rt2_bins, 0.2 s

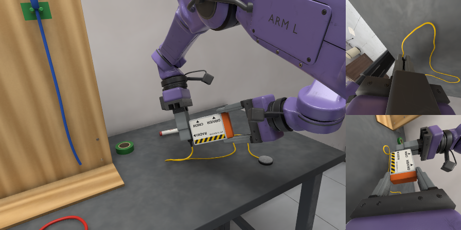R 492 124 159, 87 31 -39, 42 -3 91, 65. L 565 199 124, -41 4 -91, 66 -67 -33, 9. Camera 62 478 417, 83 -40 -38, -46 -88 -8

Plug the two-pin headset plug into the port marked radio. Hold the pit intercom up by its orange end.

0 128 128 128 128 128 128 107 127 126 128 128 128 128 255
